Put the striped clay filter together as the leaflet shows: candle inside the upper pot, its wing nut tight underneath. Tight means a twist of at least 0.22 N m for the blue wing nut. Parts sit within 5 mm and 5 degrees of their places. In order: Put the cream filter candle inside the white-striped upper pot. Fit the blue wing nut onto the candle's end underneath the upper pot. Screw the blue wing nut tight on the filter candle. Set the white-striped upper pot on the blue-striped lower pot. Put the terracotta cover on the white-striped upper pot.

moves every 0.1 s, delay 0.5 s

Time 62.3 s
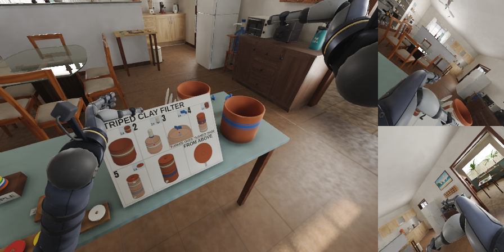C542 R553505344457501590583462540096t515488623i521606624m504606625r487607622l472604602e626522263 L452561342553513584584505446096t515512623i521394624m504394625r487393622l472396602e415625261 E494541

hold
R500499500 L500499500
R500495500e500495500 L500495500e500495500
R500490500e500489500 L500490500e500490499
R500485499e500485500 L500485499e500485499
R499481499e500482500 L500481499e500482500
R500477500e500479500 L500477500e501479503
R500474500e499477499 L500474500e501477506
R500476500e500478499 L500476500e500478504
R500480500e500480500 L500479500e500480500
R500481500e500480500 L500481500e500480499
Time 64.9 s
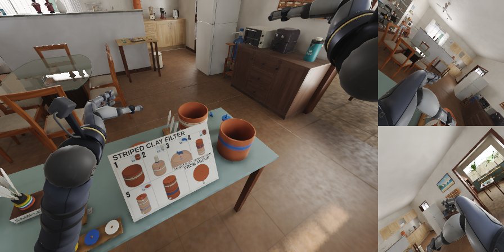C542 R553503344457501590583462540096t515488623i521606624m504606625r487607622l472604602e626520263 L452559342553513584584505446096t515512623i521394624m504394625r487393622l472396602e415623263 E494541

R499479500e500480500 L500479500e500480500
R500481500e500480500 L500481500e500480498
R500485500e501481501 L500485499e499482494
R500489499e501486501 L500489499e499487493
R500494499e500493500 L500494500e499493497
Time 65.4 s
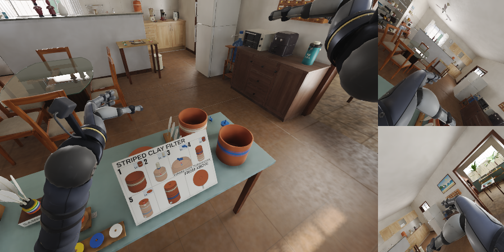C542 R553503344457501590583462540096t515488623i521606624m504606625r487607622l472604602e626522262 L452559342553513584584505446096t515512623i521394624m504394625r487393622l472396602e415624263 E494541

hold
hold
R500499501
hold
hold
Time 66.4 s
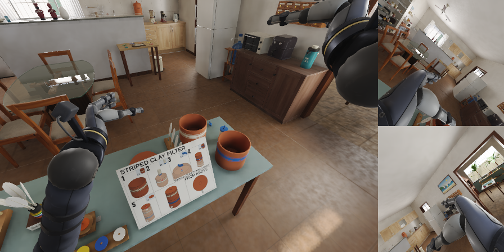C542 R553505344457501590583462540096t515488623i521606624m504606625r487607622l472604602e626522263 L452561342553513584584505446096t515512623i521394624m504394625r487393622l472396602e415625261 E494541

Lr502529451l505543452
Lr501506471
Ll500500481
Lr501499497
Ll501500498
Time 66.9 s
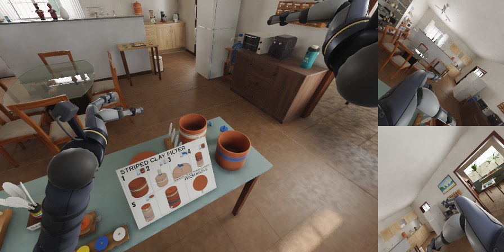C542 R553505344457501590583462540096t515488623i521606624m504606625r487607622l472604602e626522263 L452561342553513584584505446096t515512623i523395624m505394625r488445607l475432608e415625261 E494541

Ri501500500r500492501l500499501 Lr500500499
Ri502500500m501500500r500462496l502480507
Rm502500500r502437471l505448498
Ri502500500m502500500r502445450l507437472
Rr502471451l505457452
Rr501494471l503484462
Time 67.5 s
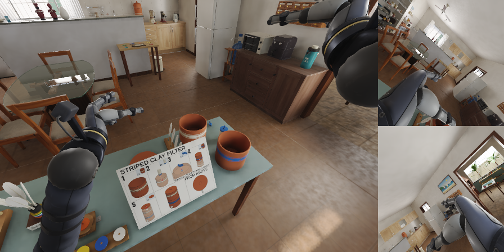C542 R553505344457501590583462540096t515488623i521606624m504606625r487607622l472604602e626522263 L452561342553513584584505446096t515512623i524395624m506394625r490460567l479461561e415625261 E494541

Rl500499483
Rr501501497l500501495
R504504501500498500500t500508501i500489501m500492500r500501498l500501496 L498500499500502501500t500492501i500508501m500508500
R511511502499495500500t500512501i500485501m500488500 L496500499499505503500t500488501m500512500
R519519502499491501500t500512501i500486500m500488500 L495499499498508505500t500492501i500507501
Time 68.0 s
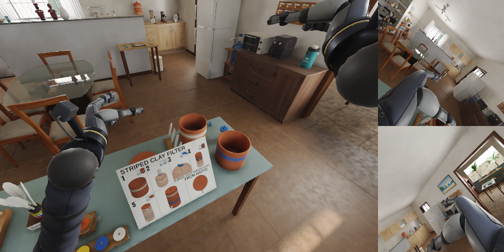C542 R553505344457501590583462540096t515488623i524605624m506606625r489540572l479538571e626522263 L452561342553513584584505446096t515512623i524395624m506394625r490460566l479461560e415625261 E494541

R524525502499487501500t500505500i500496500m500490500 L493499498498511506500t500495500i500504500
R524531502498484501500t500506500i500498500m500495500 L491501497498513508500t500491501i500505500m500503500r500500499l500500499
R519534502498483502500t500504500i500498500m500499500 L490502496498514509500t500499500i500502500m501500500r500499500
R511535502498482502500t500514501i499492500m500496500r500500499l501500498 L487504494497515509500
R503535502499482501500t500505500i500498500m500497500r501500500l501500500 L485508493497516509500m500499500r500500501
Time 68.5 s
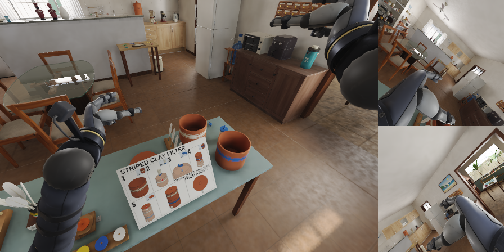C542 R556508345452501588581462545083t515497624i524593626m506597625r490540566l478539560e632533258 L451561342557516581581507442086t515503624i524402625m506403625r490460566l479461560e410623260 E494541

R496535501499482501500t500499500i500502500m500499500r500500501 L484510491497516509500
R490535500498482501500r500500501l500500501 L484512490497515508500
R483535499498482502500 L485513488497515508500
R475535499498482502500 L484515487497516509500
R469533500498483501500 L482517487497515509500
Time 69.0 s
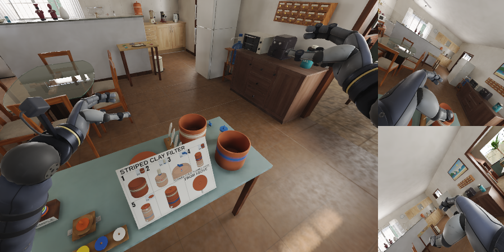C542 R564526345428502569565466568065t515508625i523586625m506590625r490540565l479539559e636566244 L446563339572529563561515423079t515500625i524406626m507406625r490459566l479461559e388613249 E494541

R465531500498485501500 L481518487497514508500
R463529499498486501500 L480520486497514508500
R460528498498487501500 L478522484497515508500
R459526498498488501500 L477524482497516509500
R461522498499489500500 L475526481498516509500
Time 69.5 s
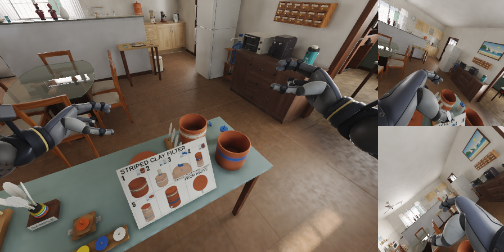C542 R556543344410501544542470586070t515505625i524589625m506590625r490540566l479539560e635573242 L439570333580544541536519409080t515501624i524405626m506406625r490460566l479461559e374601235 E494541

R466518498499491500500 L473528480498516509500
R475514499499493500500 L471530480497516509500
R484509499499496500500 L470531479497516509500
R493504499 L469532479497515509500
R499501499500500499500 L468533480497515509500
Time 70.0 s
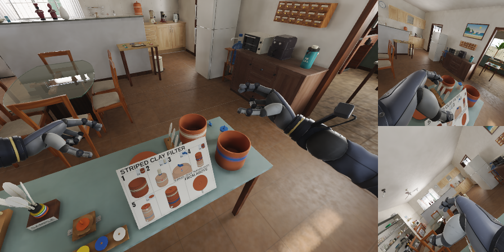C542 R535559342402500519518473595070t515504625i524589625m506590625r490540566l479539560e631583254 L427582324580558516507517402080t515501624i524405626m506406625r490460566l479461559e369593222 E494541

L467533480497515509500
L468531481497514509500
L471528484497512508500
L475524487498510506500
R500500500 L481518490499507505500
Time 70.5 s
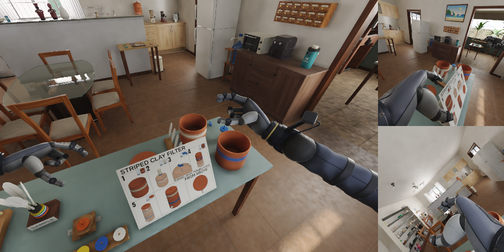C542 R523565341400500508508474596070t515504625i524589625m506590625r490540566l479539560e627587262 L409601310569572489474510404080t515501624i524405626m506406625r490460566l479461559e371595218 E494541

L488512493499505504500
L494506496
hold
hold
hold
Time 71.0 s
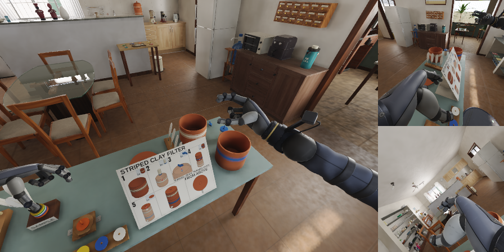C542 R523565341400500508508474596070t515504625i524589625m506590625r490540566l479539560e627587262 L393616301555579472453502412080t515501624i524405626m506406625r490460566l479461559e370593218 E494541

B500500494
B500500483
B500500468
R502500500 L502499501 B500500455
R503500500 B500500443
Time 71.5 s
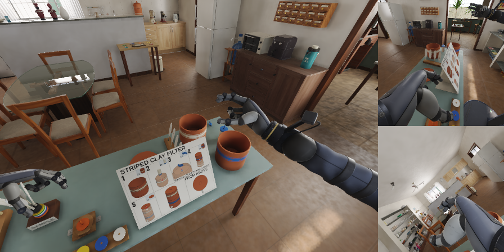C542 R523565341400500508508474596070t515504625i524589625m506590625r490540566l479539560e627587262 L390618299552580470450500414080t515501624i524405626m506406625r490460566l479461559e369592219 E494541

R503500500 L502499501 B500500435
B500500430
L501500500 B500500427
B500500427
B500500431
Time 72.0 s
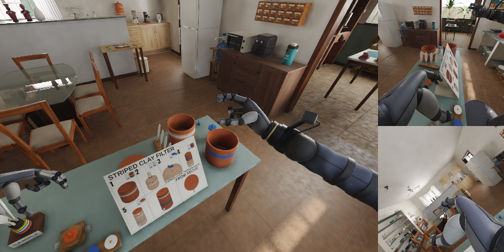C542 R523565341400500508508474596070t515504625i524589625m506590625r490540566l479539560e626587265 L391618300552580470450500413080t515501624i524405626m506406625r490460566l479461559e370592216 E494541

B500500438
B500500447
B500500458
L499500499 B500500471
R498500500 L498500499 B500500485
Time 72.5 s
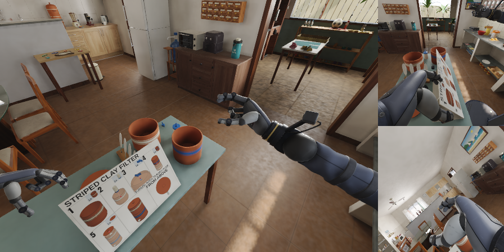C542 R524565341400500508508474596070t515504625i524589625m506590625r490540566l479539560e626587265 L391618300552580470450500414080t515501624i524405626m506406625r490460566l479461559e369592215 E494541

R497500500 L498500498 B502500495
B509500496
B518500491
L500501504 B527500486
B536499482
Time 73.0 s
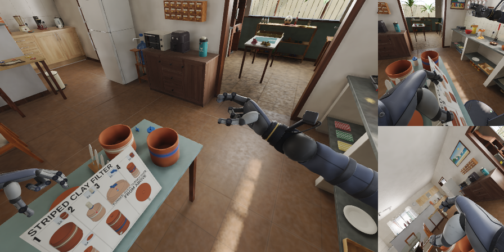C542 R523565341400500508508474596070t515504625i524589625m506590625r490540566l479539560e627587262 L391618300552580470450500414080t515501624i524405626m506406625r490460566l479461559e369592219 E494541

B544499477
R501501503 B550499474
B555499472
B561498469
L501500501 B565498466
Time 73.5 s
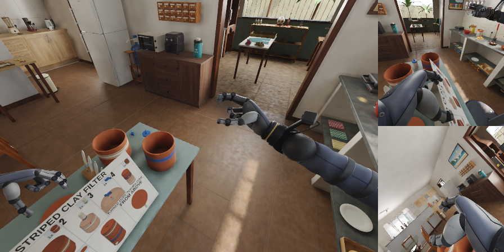C542 R523565341400500508508474596070t515504625i524589625m506590625r490540566l479539560e627587263 L390618300552580470450500413080t515501624i524405626m506406625r490460566l479461559e369592220 E494541

R502501503 B567498465
B569498465
B569498465
B568498465
B565498466
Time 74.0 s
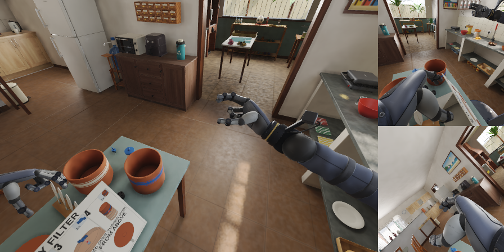C542 R523565341400500508508474596070t515504625i524589625m506590625r490540566l479539560e627587261 L391618300552580470450500413080t515501624i524405626m506406625r490460566l479461559e370592214 E494541

B562498468
B558498470
B552498473
B545499478
R500499497 B538499483
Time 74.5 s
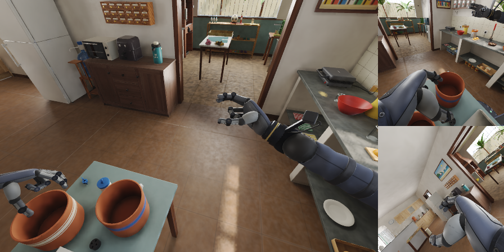C542 R524565341400500508508474596070t515504625i524589625m506590625r490540566l479539560e627587259 L391618299552580470450500414080t515501624i524405626m506406625r490460566l479461559e370592213 E494541

L499499496 B530499485
B521499489
B511499495
hold
hold
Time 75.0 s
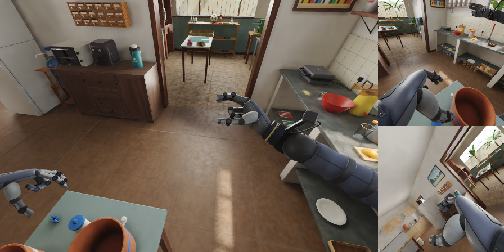C542 R523565341400500508507474596070t515504625i524589625m506590625r490540566l479539560e627587261 L391618299552580469450500414080t515501624i524405626m506406625r490460566l479461559e369592218 E494541

hold
hold
hold
B500500500 E501500
E514500
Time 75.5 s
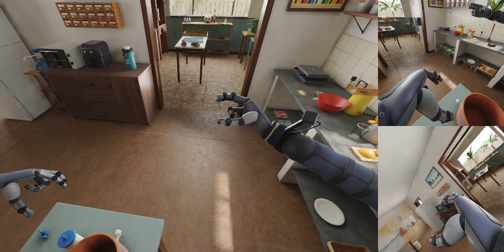C542 R523565341400500508508474596070t515504625i524589625m506590625r490540566l479539560e627587262 L390618299552580470450500414080t515501624i524405626m506406625r490460566l479461559e369592219 E494541

E541500
E574500
E601500
E611501
E601501
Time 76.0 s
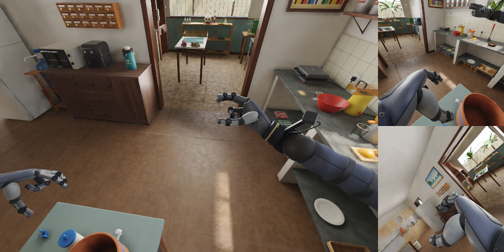C542 R525565341400500509509474596070t515504625i524589625m506590625r490540566l479539560e627587260 L391618301552580469449500414080t515501624i524405626m506406625r490460566l479461559e369592220 E495541

E573500
hold
hold
hold
hold
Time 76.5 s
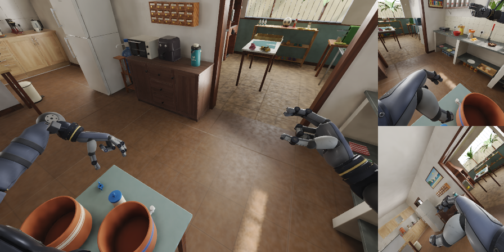C542 R575565316416500555553474581070t515504625i524589625m506590625r490540566l479539560e628587196 L438618343531580449415500448080t515501624i524405626m506406625r490460566l479461559e381592282 E523541

hold
hold
hold
L495510502
L490522505
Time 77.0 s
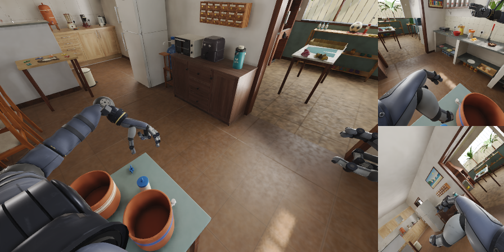C542 R587565304425500566564474573070t515504625i524589625m506590625r490540566l479539560e623587179 L455618350524580445408500461080t515501624i524405626m506406625r490460566l479461559e390592298 E531541

L485532507
L481539509
L479545510
L479546510
L480545509
L482543507
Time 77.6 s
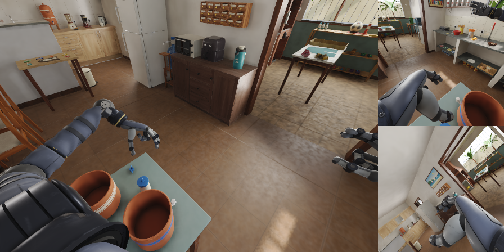C542 R587565304425500566564474573070t515504625i524589625m506590625r490540566l479539560e622587179 L453623351524580445408500461080t515501624i524405626m506406625r490460566l479461559e391594298 E531541

L486540504
L490537502
L495529499
L499521496
L500512496
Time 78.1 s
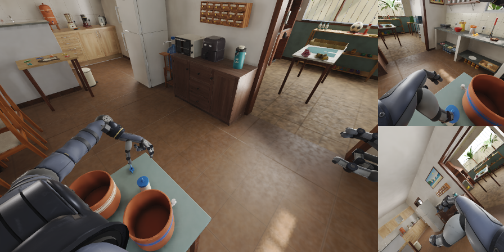C542 R587565304425500566564474573070t515504625i524589625m506590625r490540566l479539560e623587179 L441649357524580444408500461080t515501624i524405626m506406625r490460566l479461559e398601300 E531541

hold
hold
hold
hold
L502506495
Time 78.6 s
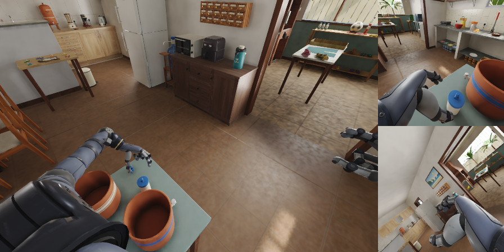C542 R587565304425500566564474573070t515504625i524589625m506590625r490540566l479539560e623587178 L438664356524580445408500461080t515501624i524405626m506406625r490460566l479461559e403605301 E531541

L504513490
L505518486
L506520485500499500500
L506520485
L506518486
L505516489
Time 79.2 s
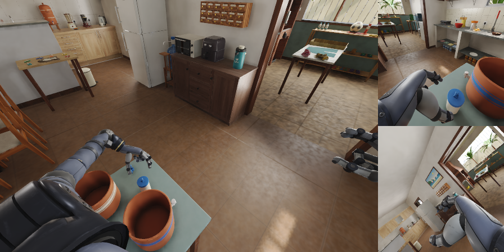C542 R587565304425500566564474573070t515504625i524589625m506590625r490540566l479539560e622587178 L438667355524580445408500461080t515501624i524405626m506406625r490460566l479461559e403607300 E531541

L503513491
L502507495
hold
L500500500
hold
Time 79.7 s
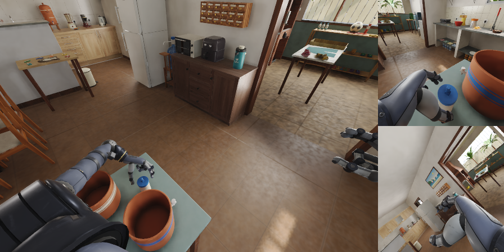C542 R587565304425500566564474573070t515504625i524589625m506590625r490540566l479539560e623587179 L441678347524580445408500460080t515501624i524405626m506406625r490460566l479461559e404611294 E531541

Lt500496500i500503500m500504500
Lt500495500i500504500m500505500
Lt500495500i500504500m500505500
Lt500495500i500504500m500505500
Lt500495500i500504500m500505500
Lt500495500i500504500m500505500
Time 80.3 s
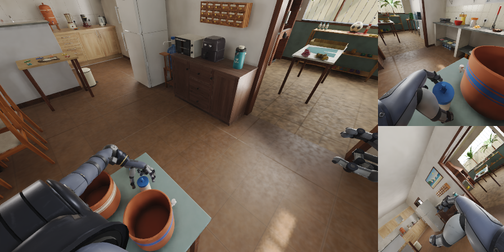C542 R587565304425500566564474573070t515504625i524589625m506590625r490540566l479539560e622587179 L442680345524580445408500460080t515501624i524405626m506406625r490460566l479461559e404612293 E531541

Lt500495500i500504500m500505500
Lt500496500i500504500m500505500
Lt500496500i500504500m500505500
Lt500496500i500504500m500505500
Lt500496500i500505500m500505500
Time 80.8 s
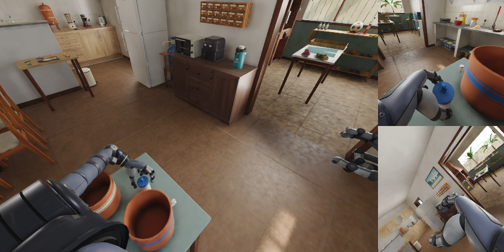C542 R587565304425500566564474573070t515504625i524589625m506590625r490540566l479539560e622587179 L442680345524580445408500460064t515492624i524413626m506414625r490460566l479461559e404612293 E531541

Lt500496500i500505500m500505500
Lt500501500i500505500m500505500
Li500505500m501500500
Li500505500
Li500506500
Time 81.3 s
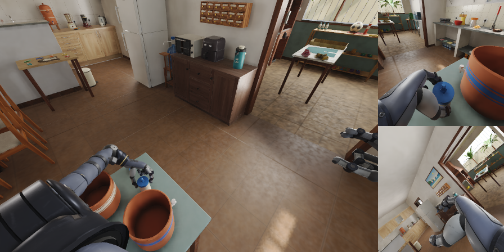C542 R587565304425500566564474573070t515504625i524589625m506590625r490540566l479539560e622587179 L442680345524580445408500460052t515487624i524419626m506422625r490460566l479461559e404612293 E531541

Lt500494499i500502499m500504499r500500499
Lt501485498i499505499m499508498r500500497l500499498
Lt501477496i499509498m499511497l501500497
Lt502477496i499511498m499511497r500500497
R500501500 L500498500i499512498m500512497r500500497l501499498
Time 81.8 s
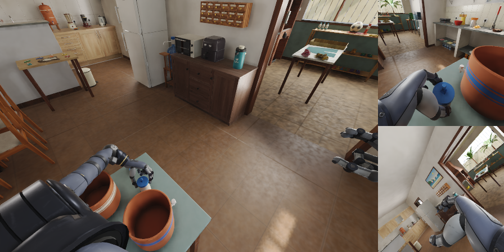C542 R587565304425500566564474573070t515504625i524589625m506590625r490540566l479539560e622587179 L442680345524580445408500460050t515489624i524425626m507423626r490460566l479461559e404612293 E531541

R499507500497500503500 L501488500r500500497l501500498e492493500
R498514501494500505500 L502477501499500500500r500500497l500500498e488490498
R497521502491500508500 L507470502498500498500t502477496r500500497l500500498e490491499
R496526502489500510500 L513466505496499497500
R496530503487500511500 L520465508495498496500r500499497l500499498
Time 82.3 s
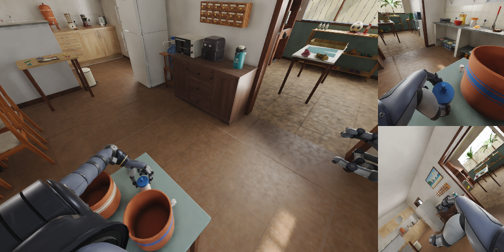C542 R587565304425500566564474573070t515504625i524589625m506590625r490540566l479539560e622587179 L442680345524580445408500460046t515485624i524425625m506424625r490460563l479461556e404612293 E531541

R496533504486500512500 L526465510493498495500
R496533504486500512500 L532466511492498494500
R495533503486500512500 L535466513491498493500r499499499l500499499
R496533503486500512500 L536467513490497493500
R496532503486500512500 L537467513490497493500
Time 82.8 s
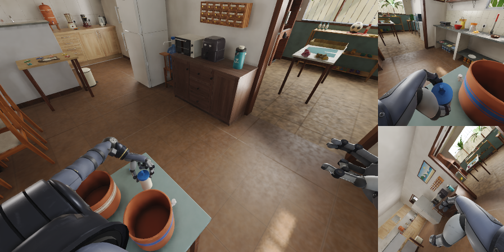C542 R585577306425500566566498575070t515504625i524589625m506590625r490540566l479539560e623586179 L448665347528576441409501459045t515485624i524427625m506425625r490460559l479460553e400608294 E531541

R496529503487500510500 L538467512490497492500r500499499l500499499
R496526502488500509500 L539467512490497492500
R497520501491500507500 L539468510489497492500
R498514501494500505500 L540469509489497492500
R499508500 L541470507489496491500
